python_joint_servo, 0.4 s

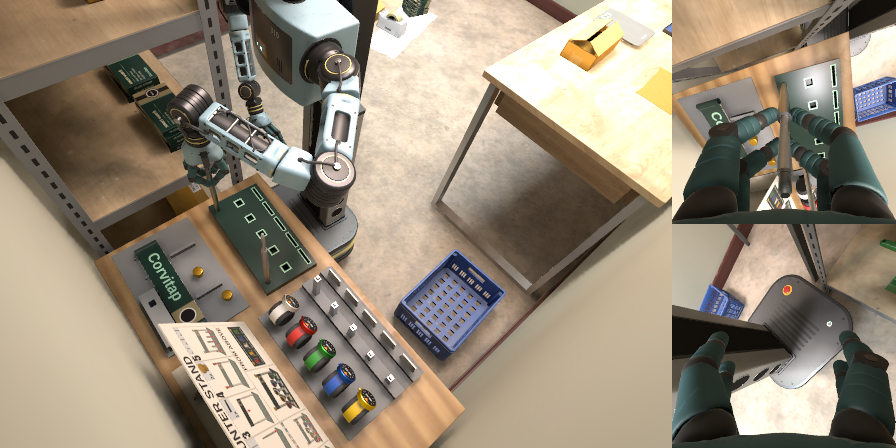R joints -23 52 -62 88 123 -8 4, 63 -168 591, 6 61 -79, 63 -64 -45, 112, tips 19 -66 131, 19 66 131, -19 66 131, -19 -66 131. L joints 78 56 -67 118 90 -104 47, 415 206 1046, 0 0 -100, -97 24 0, 9, tips 19 13 130, 19 -13 130, -19 -6 128, -19 5 128. Torso joints 727. Base. Camera 589 856 1880, -36 -39 -85, -82 57 9
right.servo_j([-0.396, 0.908, -1.084, 1.537, 2.151, -0.146, 0.076])
right.gripper.move(0.112)
right.move_thumb(0.019, -0.066, 0.131)
right.move_index(0.019, 0.066, 0.131)
right.move_middle(-0.019, 0.066, 0.131)
right.move_ring(-0.019, -0.066, 0.131)
left.servo_j([1.367, 0.976, -1.173, 2.052, 1.578, -1.824, 0.814])
left.gripper.move(0.009)
left.move_thumb(0.019, 0.013, 0.130)
left.move_index(0.019, -0.013, 0.130)
left.move_middle(-0.019, -0.006, 0.128)
left.move_ring(-0.019, 0.005, 0.128)
torso.move(0.727)
base.move(0.000, 0.000, 0.000)

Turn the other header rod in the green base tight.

right.servo_j([-0.395, 0.910, -1.086, 1.539, 2.151, -0.142, 0.078])
left.servo_j([1.368, 0.901, -1.171, 1.986, 1.555, -1.841, -0.263])
left.gripper.move(0.000)
left.move_thumb(0.019, 0.004, 0.127)
left.move_index(0.019, 0.003, 0.124)
left.move_middle(-0.019, 0.001, 0.124)
left.move_ring(-0.019, -0.001, 0.124)
